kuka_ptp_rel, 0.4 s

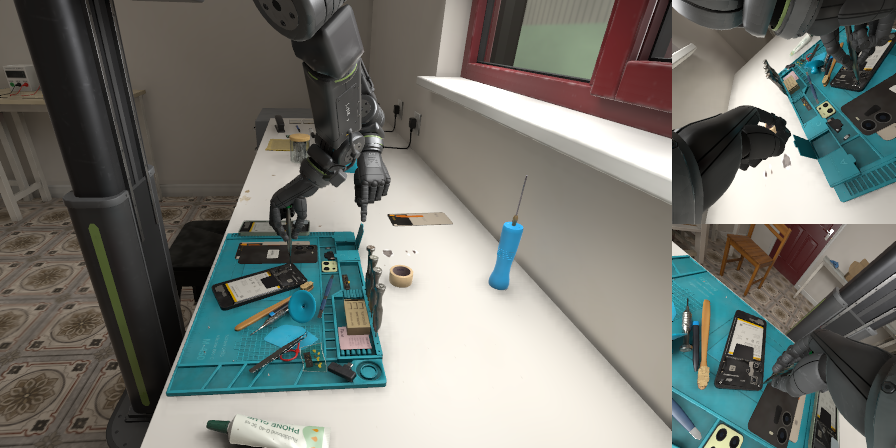R joints 61 25 -126 82 100 -61 -126, 282 -162 831, 2 -5 -100, -100 0 -2, 3, tips 12 32 104, 20 47 106, 5 48 105, -8 34 52, -18 34 47. L joints 61 4 -122 58 123 -17 -55, 434 -70 845, -6 0 -100, -13 99 1, 0, tips 28 -65 79, 24 -89 104, 5 -33 54, -8 -32 49, -18 -31 46. Torso joints 928. Base. Camera 324 -808 1180, 6 89 -45, 100 -6 2

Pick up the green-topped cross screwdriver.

R: GRIP(0.0)
